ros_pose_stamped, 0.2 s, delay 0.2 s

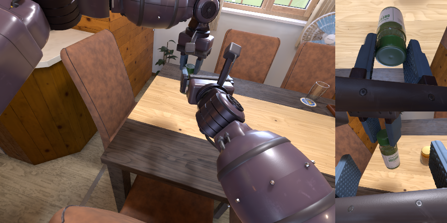R 718 297 365, 49 87 -9, 87 -49 0, 94. L 759 405 335, 0 -1 -100, -55 83 -1, 38. Camera 414 0 587, 43 62 -66, 87 -49 10
right_pose: {position: {x: 0.7179, y: 0.2970, z: 0.3648}, orientation: {x: -0.636, y: -0.374, z: -0.583, w: 0.341}}
right_gripper: {position: 0.0940}
left_pose: {position: {x: 0.7585, y: 0.4048, z: 0.3349}, orientation: {x: 0.288, y: -0.958, z: 0.004, w: 0.003}}
left_gripper: {position: 0.0380}

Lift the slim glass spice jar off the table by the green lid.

right_pose: {position: {x: 0.7181, y: 0.2971, z: 0.3641}, orientation: {x: -0.636, y: -0.374, z: -0.582, w: 0.341}}
left_pose: {position: {x: 0.7557, y: 0.3657, z: 0.4107}, orientation: {x: 0.137, y: -0.991, z: 0.003, w: 0.003}}
left_gripper: {position: 0.0280}
